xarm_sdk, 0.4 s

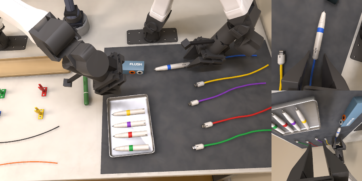R 346 175 122, -3 66 -75, -100 -7 -2, 30. L 205 417 30, 1 -40 -92, -99 -13 4, 38. Camera 672 244 758, -44 -2 -90, 3 100 -4
right.set_servo_cartesian([346.1, 174.7, 122.0, -178.8, 41.2, -85.4])
right.set_gripper_position(334)
left.set_servo_cartesian([205.3, 417.1, 29.8, 177.5, -23.4, -81.7])
left.set_gripper_position(427)

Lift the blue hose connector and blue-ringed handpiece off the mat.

right.set_servo_cartesian([346.1, 174.7, 122.0, -178.7, 41.3, -85.3])
left.set_servo_cartesian([205.4, 416.4, 14.7, 177.3, -22.7, -81.9])
